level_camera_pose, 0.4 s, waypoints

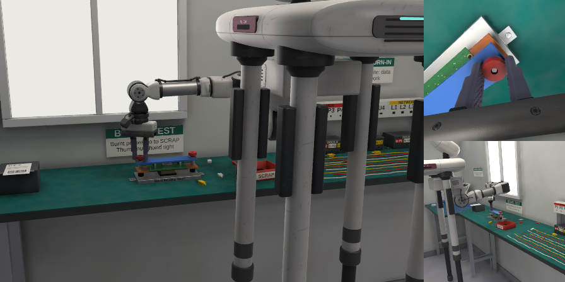R -242 435 1572, 0 100 1, -98 0 18, 28. Base. Camera 520, 0 23 97, 100 -1 0
R440609643500600501402500518028 B500500500

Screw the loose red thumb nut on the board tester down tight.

R440609643500600501402500519042
